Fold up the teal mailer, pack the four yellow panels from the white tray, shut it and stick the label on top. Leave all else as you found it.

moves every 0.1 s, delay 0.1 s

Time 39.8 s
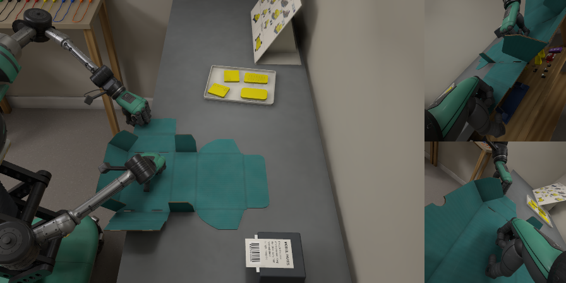C547 R449741436501600505503495600008t516517607i520535572m506544574r490540566l479539559e388699355 L435747495522597487416526548009t516484607i520465572m506456574r490460566l478461560e341687565

L506480502499499499500
L504472501499497498500
L504469498499496498500
L505463493499496498500
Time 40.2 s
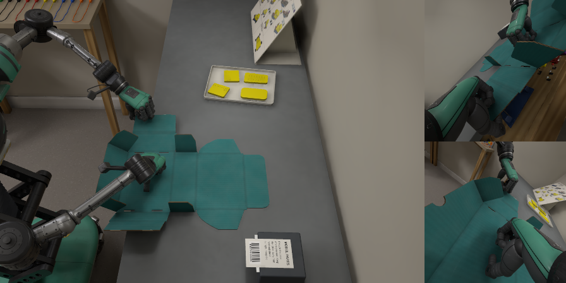C547 R449741436501600504503496600008t516517607i520535572m506544574r490540566l479539559e388699355 L438740495524596487416527546009t516484607i520465572m506456574r490460566l478461560e342686565

L505459488499496498500
L505456481499496498500
L505456473499495497500e521502494
L503460465498495497500
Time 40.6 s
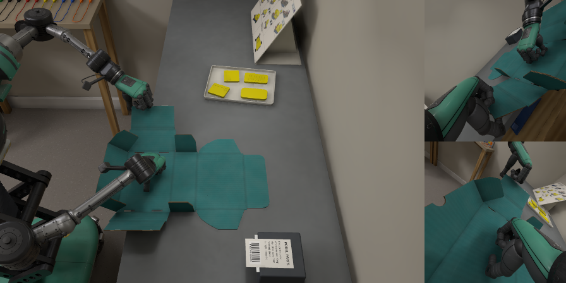C547 R449741436501600504503496600008t515517607i520535572m506544574r490540566l479539559e388699355 L440724490528595487414531541009t516485607i520465572m506456574r490460566l478461560e344686565

L502465459498495497500
L501475455499495497500
L501481454499495497500
L501490456499495497500
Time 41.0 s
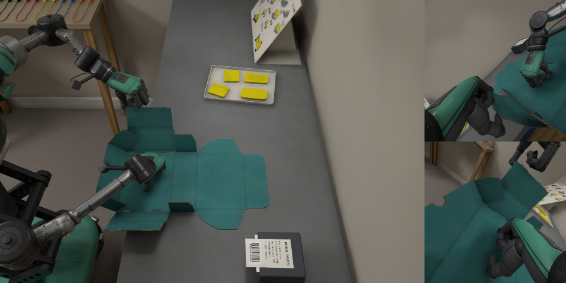C547 R449741436501600504503496600008t515517607i520535572m506544574r490540566l479539559e388699355 L441710477532594487413535534009t516485607i520465572m506456574r490460566l478461560e358689559

L501496460499496498500
L501500467499497498500
L502502477499498499500
L502504500500500500500
